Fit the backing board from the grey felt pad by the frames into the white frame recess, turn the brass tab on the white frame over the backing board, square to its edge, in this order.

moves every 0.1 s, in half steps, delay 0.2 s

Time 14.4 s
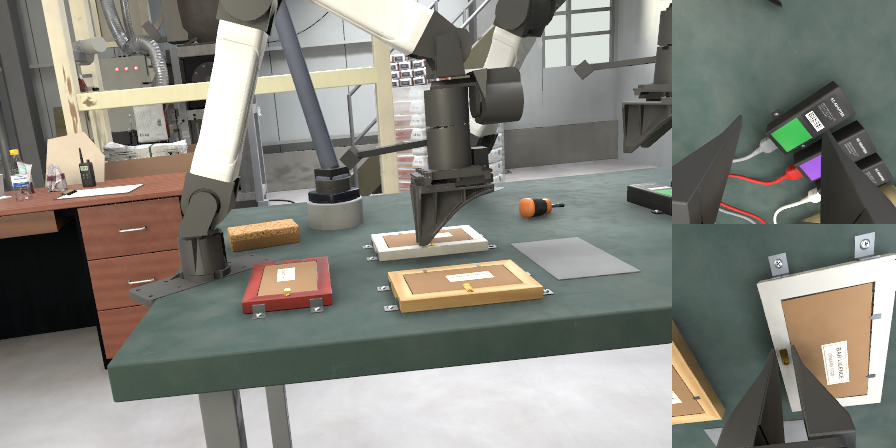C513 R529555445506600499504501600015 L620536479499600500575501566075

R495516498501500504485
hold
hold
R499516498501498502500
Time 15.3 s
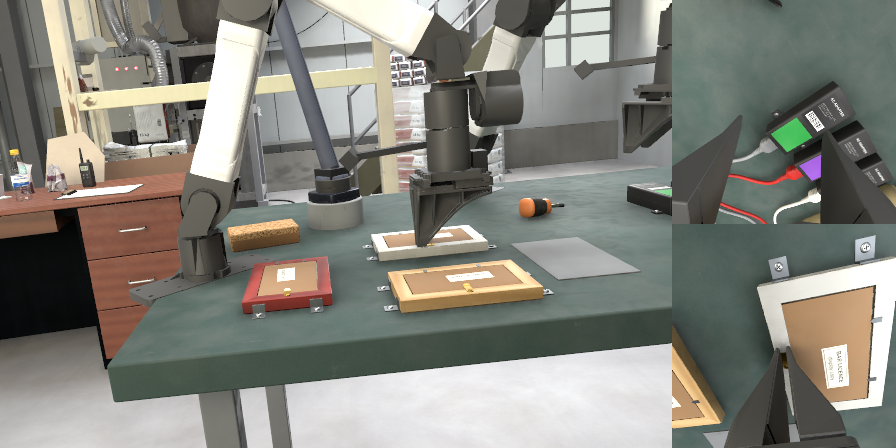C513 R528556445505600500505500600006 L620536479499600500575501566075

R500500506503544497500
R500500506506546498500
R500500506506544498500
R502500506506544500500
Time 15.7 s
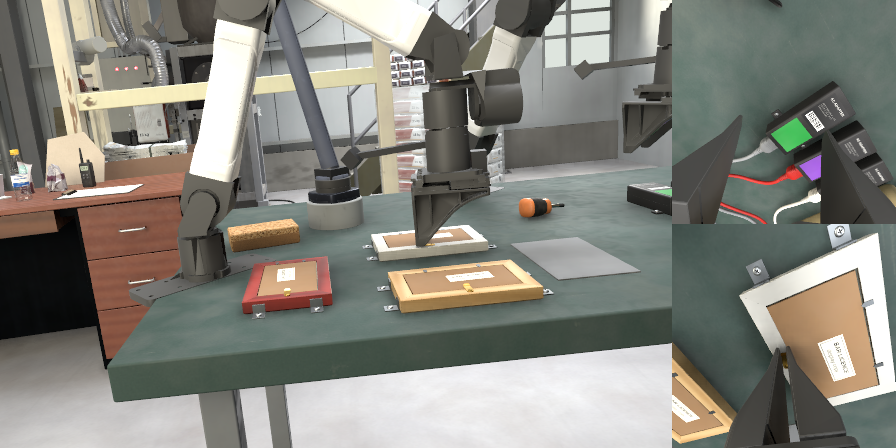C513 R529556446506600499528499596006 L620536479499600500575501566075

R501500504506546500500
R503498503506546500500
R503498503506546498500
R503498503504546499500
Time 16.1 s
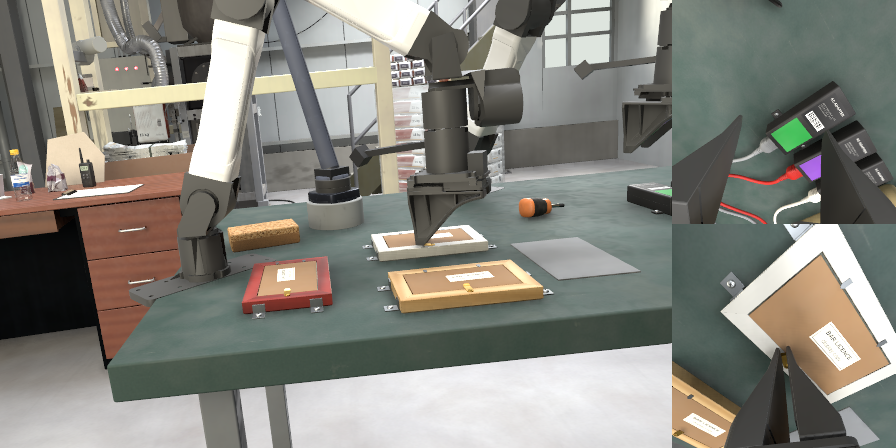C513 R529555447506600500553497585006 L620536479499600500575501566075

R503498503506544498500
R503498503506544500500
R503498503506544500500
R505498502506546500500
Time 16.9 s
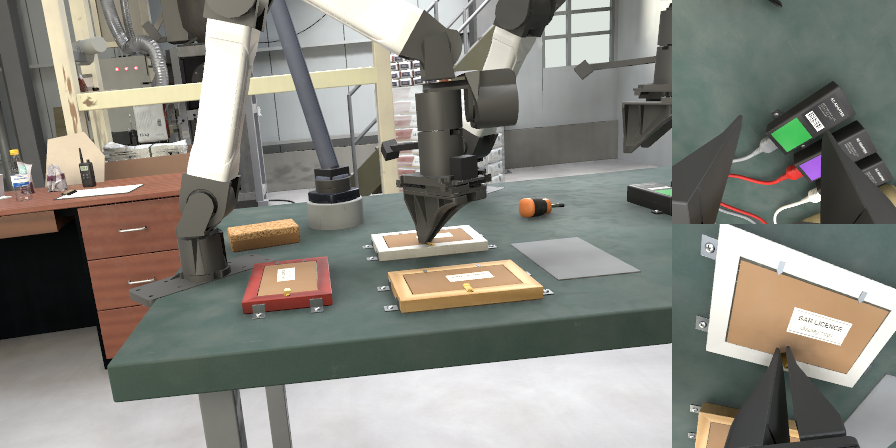C513 R531555448506600501588494546006 L620536479499600500575501566075

R505498502506546500500
R504498500506546500500
R504498500506544500500
R504498500506536500500
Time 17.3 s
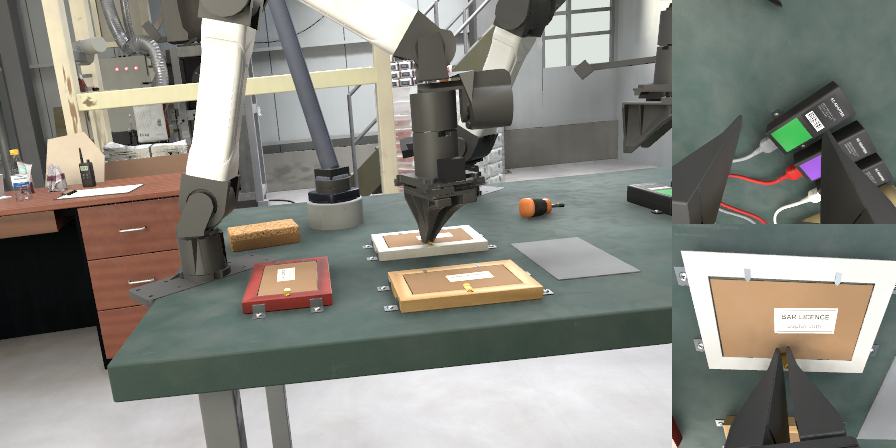C513 R532555448506600501598494516006 L620536479499600500575501566075

R503498501504528499500
R503498501504516499500
hold
hold
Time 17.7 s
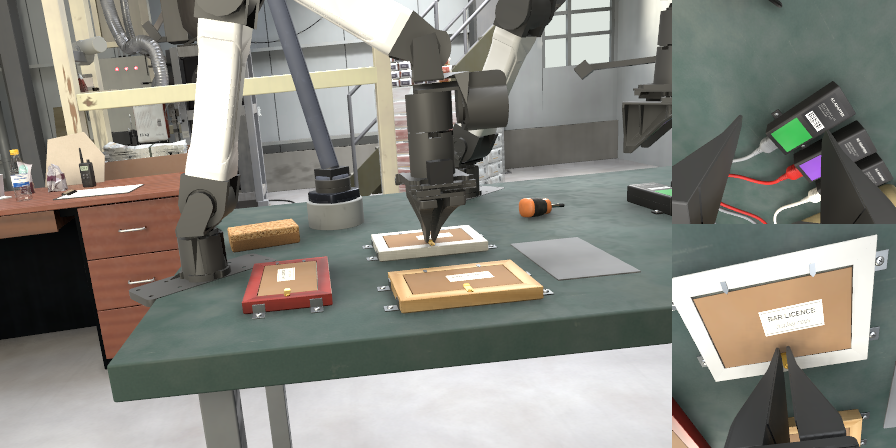C513 R533555448506600501600494496006 L620536479499600500575501566075

R501498502504504499512
hold
hold
R500498500
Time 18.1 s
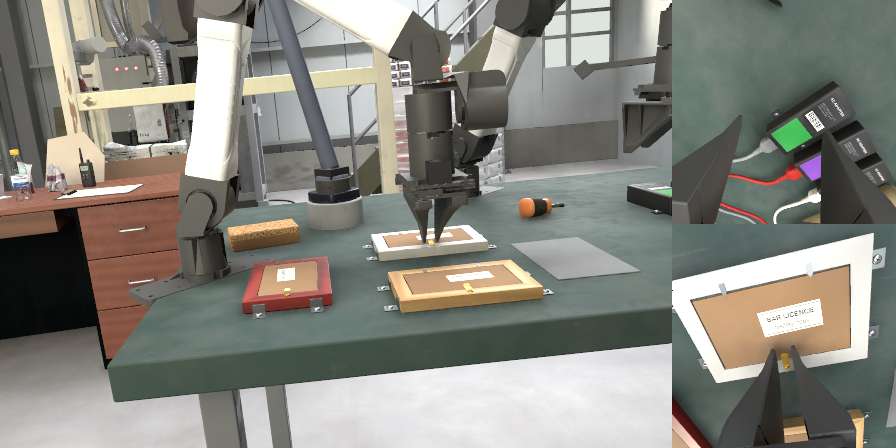C513 R533555448506600502600494495018 L620536479499600500575501566075

R500490500501500497500
R501474502501498497500
R501452502501496497522
R503426501500498496500
R505410502500498494525
R503408503
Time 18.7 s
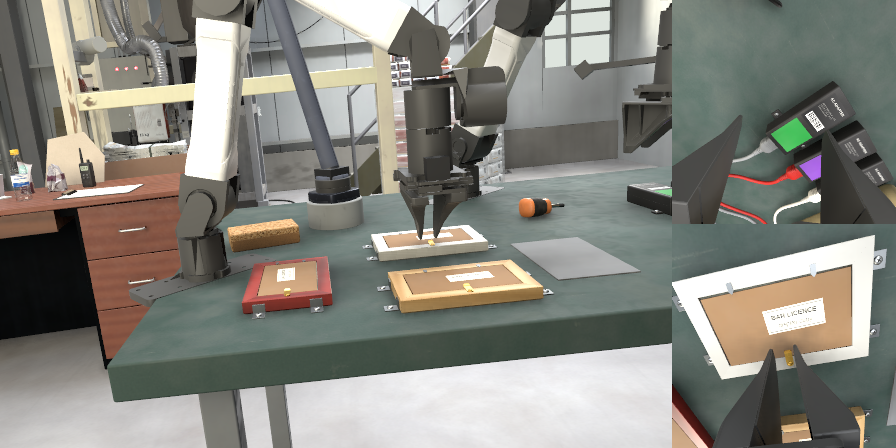C513 R532553448505600502600495496025 L620536479499600500575501566075

R503424503
R503444503
R503464503
R503476503
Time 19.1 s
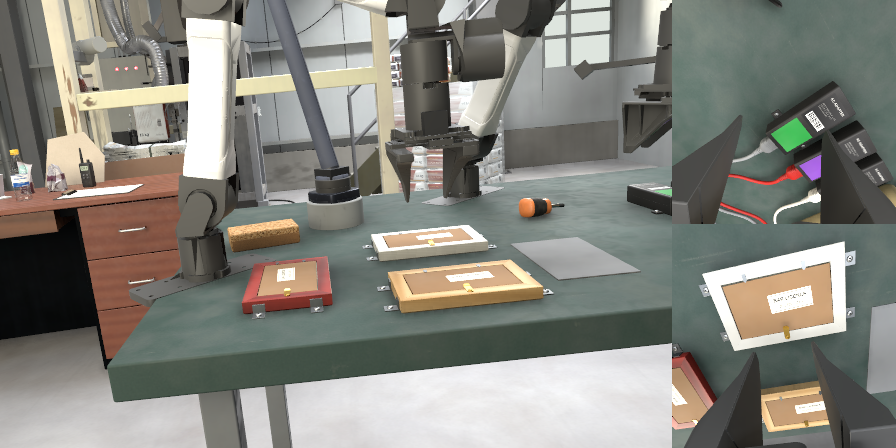C513 R533539448506600502600494497050 L620536479499600500575501566075

hold
hold
hold
hold
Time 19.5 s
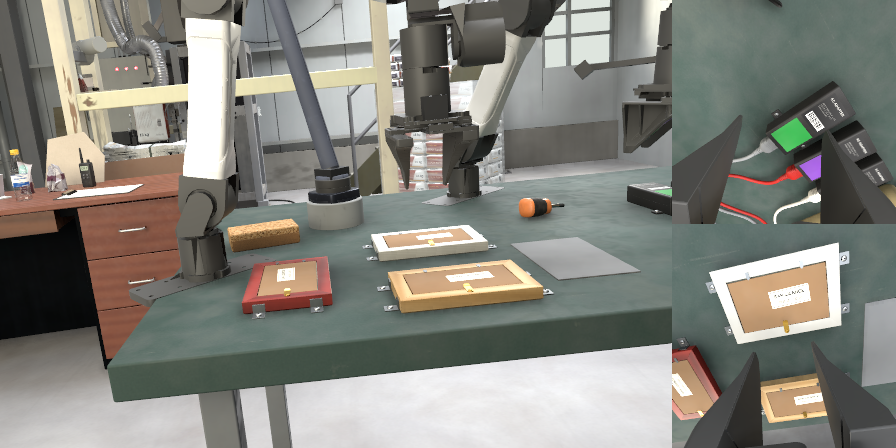C513 R533535448506600502600494497050 L620536479499600500575501566075

hold
hold
hold
hold
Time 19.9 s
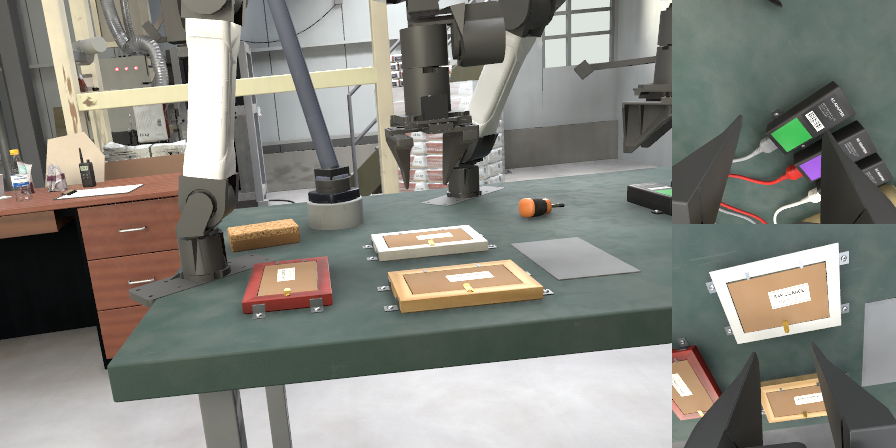C513 R533535448506600502600494497050 L620536479499600500575501566075

hold
hold
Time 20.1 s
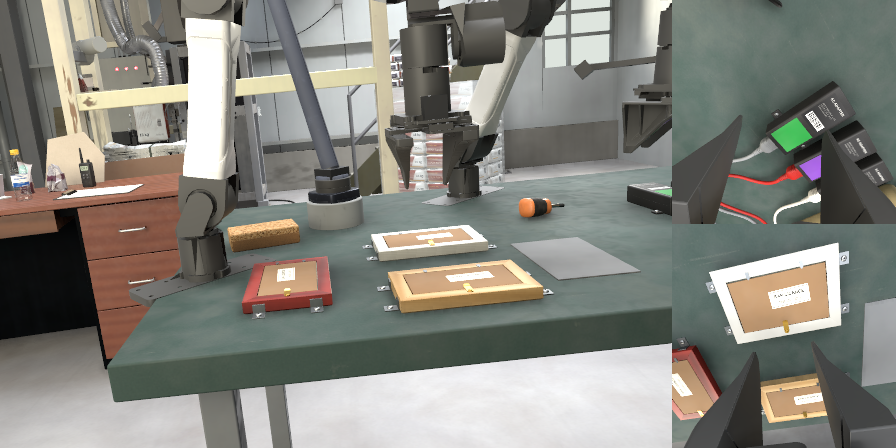C513 R533535448506600502600494497050 L620536479499600500575501566075

hold
hold
hold
hold
hold
R501488504
done
